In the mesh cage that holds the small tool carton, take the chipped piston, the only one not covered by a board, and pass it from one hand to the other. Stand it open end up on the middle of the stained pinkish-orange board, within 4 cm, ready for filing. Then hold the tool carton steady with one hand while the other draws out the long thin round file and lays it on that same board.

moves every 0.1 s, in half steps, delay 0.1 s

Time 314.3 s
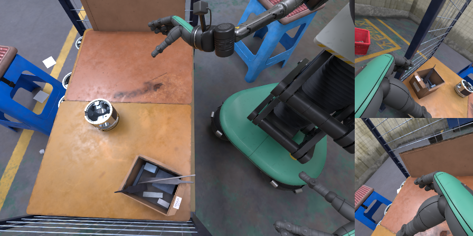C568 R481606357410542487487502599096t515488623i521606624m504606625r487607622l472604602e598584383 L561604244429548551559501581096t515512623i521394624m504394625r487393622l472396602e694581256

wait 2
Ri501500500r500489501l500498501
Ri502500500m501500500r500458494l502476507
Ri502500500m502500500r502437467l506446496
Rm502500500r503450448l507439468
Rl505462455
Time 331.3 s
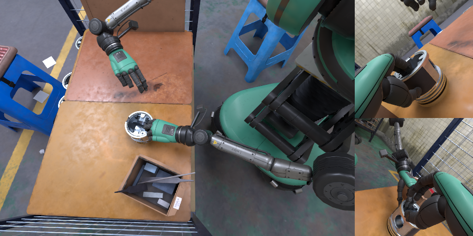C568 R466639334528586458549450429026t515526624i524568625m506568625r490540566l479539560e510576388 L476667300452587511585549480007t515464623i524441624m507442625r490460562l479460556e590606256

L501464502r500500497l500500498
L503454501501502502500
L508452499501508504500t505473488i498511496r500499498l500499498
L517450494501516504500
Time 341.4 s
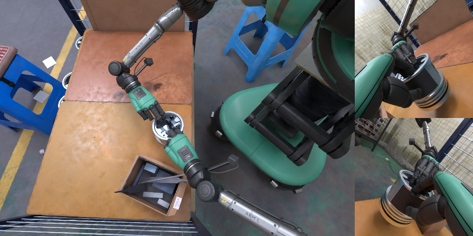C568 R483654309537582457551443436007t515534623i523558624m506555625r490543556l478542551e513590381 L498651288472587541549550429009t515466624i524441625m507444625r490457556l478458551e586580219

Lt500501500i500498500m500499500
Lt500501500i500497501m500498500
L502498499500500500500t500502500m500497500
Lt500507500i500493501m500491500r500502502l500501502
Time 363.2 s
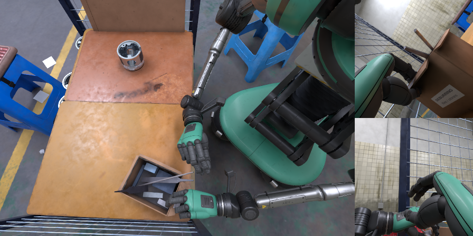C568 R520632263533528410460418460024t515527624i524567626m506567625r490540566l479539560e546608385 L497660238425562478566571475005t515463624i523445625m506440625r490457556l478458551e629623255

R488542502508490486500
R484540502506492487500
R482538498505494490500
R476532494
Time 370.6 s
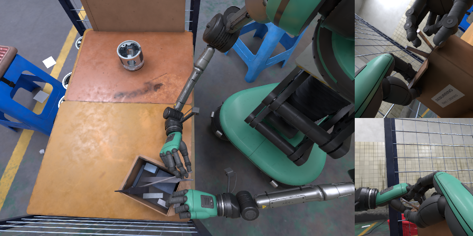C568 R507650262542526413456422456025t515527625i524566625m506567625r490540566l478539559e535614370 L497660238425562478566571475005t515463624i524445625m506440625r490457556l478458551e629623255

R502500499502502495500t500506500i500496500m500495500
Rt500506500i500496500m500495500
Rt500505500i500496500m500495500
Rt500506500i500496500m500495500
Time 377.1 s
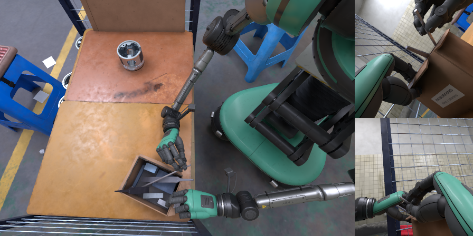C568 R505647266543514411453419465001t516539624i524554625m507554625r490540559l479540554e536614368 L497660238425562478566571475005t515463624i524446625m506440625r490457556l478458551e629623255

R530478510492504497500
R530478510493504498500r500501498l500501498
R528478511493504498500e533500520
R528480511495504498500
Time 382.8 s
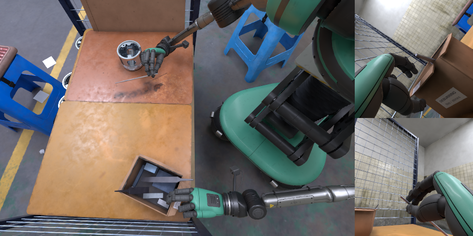C568 R473650355489520403459410487001t515538625i524555626m506553626r490543556l478542550e538604387 L502655239425562478566571475054t515487624i524419626m507419625r490460566l479461559e635624252

R507534497519492504500 L545468517
R511534496522492502500 L541474517
R511534496526492501500 L534480515
R514532497529492502500 L521486511
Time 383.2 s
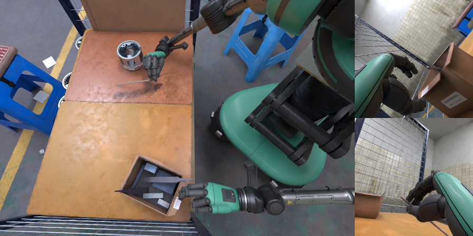C568 R475658355493532406462412473001t515538625i524555626m506553626r490543556l478542550e533605383 L511649243425562478566571475054t515487624i524419626m507419625r490460566l479461559e646623250

R513530495531492503500 L514492508
R511528496531494503500 L507496502
R511526494531494503500
R509526495534494504500
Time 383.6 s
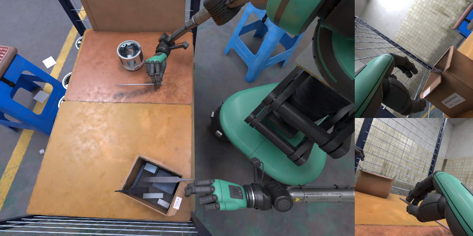C568 R478666355497552415465419452001t514538625i524554626m506554626r490543556l478542550e536601389 L515647244424562478566571475054t515487624i524419626m507419625r490460566l479461559e650622249

R509526495534496504500t501511496m500494497
R507522495534496504500
R507520495533496503500
R505516496533496503500
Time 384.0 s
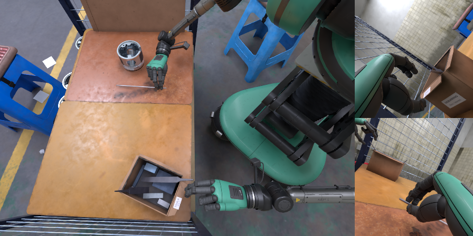C568 R480672354498571430469433433001t514538624i523554625m507554626r490543556l478542550e538593397 L515647244424562478566571475054t515487624i524419626m507419625r490460566l479461559e650622249

R505514496530496501500
R502512495530496501500
R500510496528496500500
R500508496523496500500
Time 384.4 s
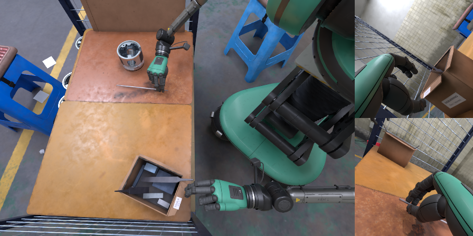C568 R481676354499586448472450418001t514538624i523554625m507555626r490543556l478542550e538585402 L515647244424562478565571475054t515487624i524419626m507419625r490460566l479461559e650622249

R501506497517498500500
R499502498511498500500
R500500500506500500500
R500500500504500500500t502511497
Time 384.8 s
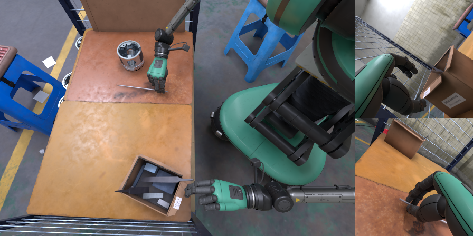C568 R481678353500592460474462411001t514538624i523554625m507554626r490543556l478542550e536580404 L515647244424562478566571475054t515487624i524419626m507419626r490460566l479461559e650622249

hold
hold
hold
R500500500
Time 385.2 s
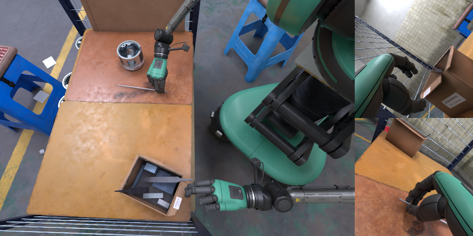C568 R481678353500593462474463411001t515538625i523554625m507554626r490543556l478542550e536579404 L515647244424562478566571475054t515487624i524419626m507419626r490460566l479461559e650622249

R500504500
R500508500
R500510500
R502510499
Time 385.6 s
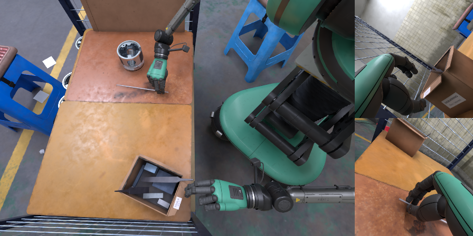C568 R481679353500592462474463411001t515538625i523554625m507554626r490543556l478542550e536580404 L515647244424562478566571475054t515487624i524419626m507419625r490460566l479461559e650622249

R502510499
R500500500
Rt502510496m498492496
hold
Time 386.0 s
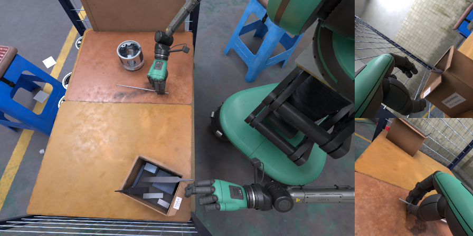C568 R481680353500592462474463411001t515539625i524554625m507555626r490543556l478542550e536581403 L515647244424562478566571475054t515487624i524419626m507419625r490460566l479461559e650622249

hold
R501498502m500494497
hold
Rt502510497i499496498m500495498
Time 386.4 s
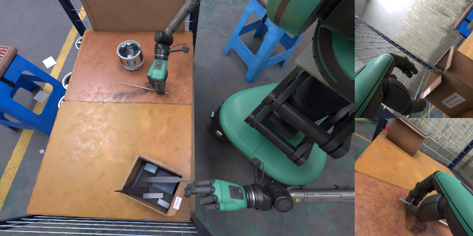C568 R481680353500593462474463411001t515538624i524554625m506554625r490543556l478542550e536581403 L515647244424562478566571475054t515487624i524419626m507419626r490460566l479461559e650622249

Rt501505499i500498499m500497499
Rt499500500i500501500m499500500
Rt500499500m499501500
Rt500498500i500502500m499502500
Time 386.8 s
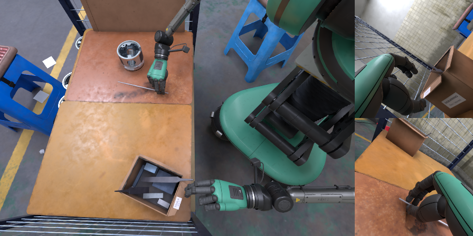C568 R481680353500592462474463411002t515537625i524555625m506555626r490543556l478542550e536581403 L515647244424562478566571475054t515487624i524419626m507419626r490460566l479461559e650622249

Rt500498500i500502500m500502500
Rt500496500i500503500m500503500
Rt500490500i500509500m500509500r500499502l500499501
Rt500487500i500509500m501509500r500498506l501498505
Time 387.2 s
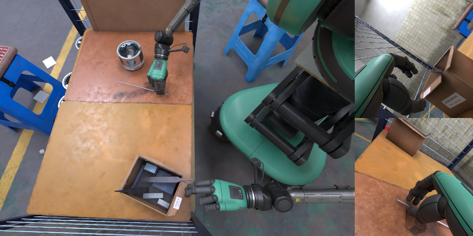C568 R481680353500592462474463411007t515535624i524558625m505558626r490543556l478542550e536581403 L515647244424562478566571475054t515487624i524419626m507419626r490460566l479461559e650622249

Rt500487500i500507500r500498504l500498504
Rt500488500r500499507l501499506
Rt499490500r500499505l501499504
Rt499491501r500499505l501499504
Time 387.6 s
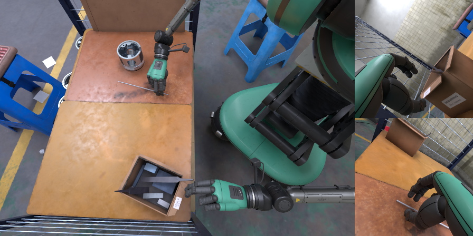C568 R481679353500592462474463411024t516527623i524566625m506566626r490541563l478540557e536581403 L515647244424562478565571475054t515487624i524419626m507419626r490460566l479461559e650622249

Rr500500502l500500502
Rr500500501l500500501
R501502502t498493502
R501500502
R503492501
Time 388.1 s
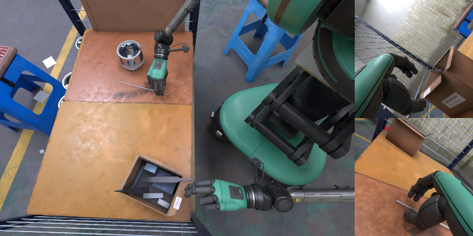C568 R481679353500592462474463411025t516525623i524566625m506566626r490540566l478539559e536580403 L515647244424562478565571475054t515487624i524419626m507419625r490460566l479461559e650622249

R502480499t498494502
R504462499t499497501
R510446498t501506500
R518434497t501508499
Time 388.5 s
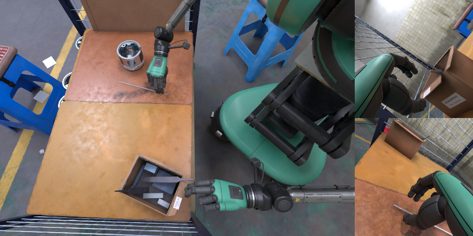C568 R481673353500593462474463411031t514519625i524566625m506566626r490540566l478539559e536576406 L515647244424562478565571475054t515487624i524419626m507419625r490460566l479461559e650622249

R524424495
R522428496
R518444497e536464516
R512466498e531488510
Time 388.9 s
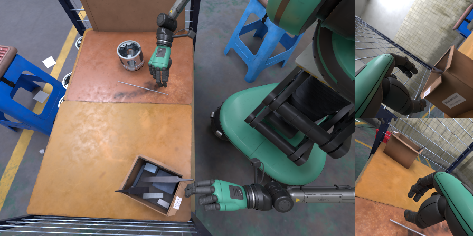C568 R486659353500593462474464410024t515527624i524566625m506566626r490540566l478539559e542564411 L515647244424562478565571475054t515487624i524419626m507419625r490460566l479461559e650622249

R506484498e519502504
Re509506501
hold
hold
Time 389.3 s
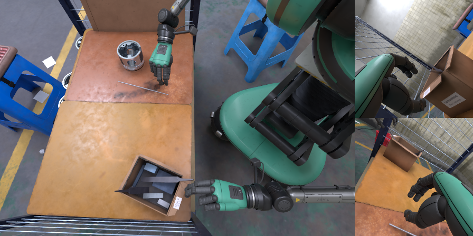C568 R487656352500593462474463411024t515527624i524566625m506566626r490540566l478539559e546563412 L515647244425562478566571475054t515487624i524419626m507419626r490460566l479461559e650622249

hold
hold
hold
hold
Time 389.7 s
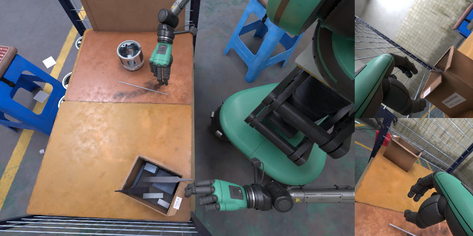C568 R487656352500592462474463411024t515527624i524566625m506566626r490540566l478539559e547563412 L515647244424562478566571475054t515487624i524419626m507419625r490460566l479461559e650622249

hold
hold
hold
hold
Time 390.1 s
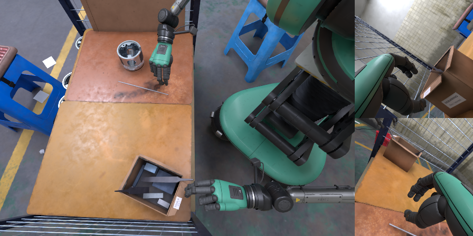C568 R487656352500592462474463411024t515527624i524566625m506566626r490540566l478539559e547563412 L515647244424562478566571475054t515487624i524419626m507419625r490460566l479461559e650622249

done
